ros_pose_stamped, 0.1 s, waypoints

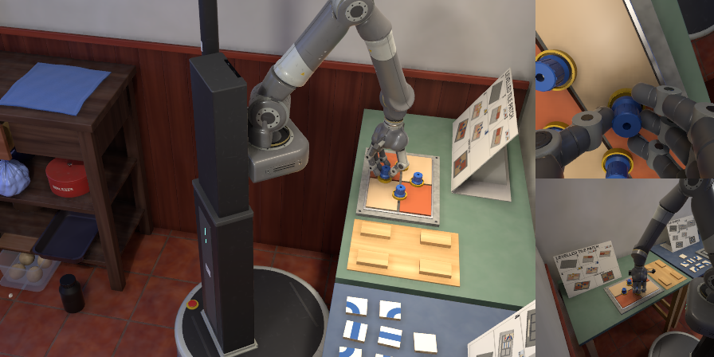R 450 -80 67, 1 0 -100, -42 91 0, 24, tips 0 -23 176, 30 15 176, 0 24 178, -30 15 176. Base. Camera -595 -1476 1390, 31 71 -63, 92 -40 1
pose: {position: {x: 0.4498, y: -0.0801, z: 0.0672}, orientation: {x: -0.218, y: 0.976, z: 0.000, w: 0.004}}
gripper: {position: 0.0237}
thumb: {thumb_x: 0.0000, thumb_y: -0.0225, thumb_z: 0.1755}
index: {index_x: 0.0303, index_y: 0.0152, index_z: 0.1760}
middle: {middle_x: 0.0000, middle_y: 0.0245, middle_z: 0.1783}
ring: {ring_x: -0.0303, ring_y: 0.0147, ring_z: 0.1762}
base: {forward: 0.0000, left: 0.0000, turn_left: 0.000}

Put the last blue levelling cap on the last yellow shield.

pose: {position: {x: 0.4496, y: -0.0795, z: 0.0662}, orientation: {x: -0.091, y: 0.996, z: 0.001, w: 0.002}}
gripper: {position: 0.0081}
thumb: {thumb_x: 0.0000, thumb_y: -0.0142, thumb_z: 0.1728}
index: {index_x: 0.0303, index_y: 0.0151, index_z: 0.1761}
middle: {middle_x: 0.0000, middle_y: 0.0115, middle_z: 0.1743}
ring: {ring_x: -0.0303, ring_y: 0.0150, ring_z: 0.1764}
base: {forward: -0.0002, left: 0.0000, turn_left: 0.000}
